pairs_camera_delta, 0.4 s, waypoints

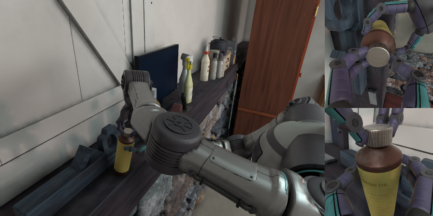R -108 104 664, -97 -3 -23, -16 -60 78, 43, tips 0 -26 96, 8 28 96, -8 27 96. L -103 72 638, -21 79 57, 82 46 -33, 18, tips 0 14 95, 8 -17 97, -8 -13 96. Camera 509, 1 -91 -42

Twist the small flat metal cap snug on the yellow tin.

R: position x=-2 y=+3 z=-2 rotation rx=+0.5 ry=-0.4 rz=-0.4 grip=-15 thumb thumb_x=+0 thumb_y=+30 thumb_z=-11 index index_x=+0 index_y=-31 index_z=-9 middle middle_x=+0 middle_y=-29 middle_z=-9 | L: position x=+4 y=-2 z=+3 rotation rx=-0.8 ry=+4.4 rz=+2.8 grip=-16 thumb thumb_x=+0 thumb_y=-27 thumb_z=-17 index index_x=+0 index_y=+25 index_z=-13 middle middle_x=+0 middle_y=+20 middle_z=-9
